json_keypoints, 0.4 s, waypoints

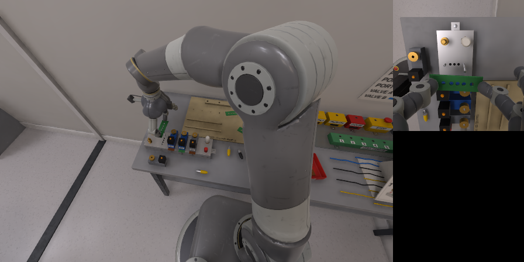R 388 425 154, 0 0 -100, 100 1 0, 63, tips 0 -45 176, 30 95 176, 0 42 178, -30 108 170. Camera 10 175 731, 55 14 -83, 24 -97 0
{"arm": {"points": [387.5, 425.5, 273.6, 345.8, 424.8, 153.5, 429.3, 425.9, 153.6], "thumb": [0.0, -45.0, 175.7], "index": [30.3, 95.3, 176.4], "middle": [0.0, 41.8, 177.7], "ring": [-30.3, 108.2, 170.2]}}

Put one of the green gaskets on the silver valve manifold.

{"arm": {"points": [378.3, 431.3, 245.7, 344.3, 428.9, 125.6, 412.7, 432.9, 125.7], "thumb": [0.0, -34.7, 173.8], "middle": [0.0, 27.4, 174.9], "ring": [-30.3, 108.6, 169.9]}}
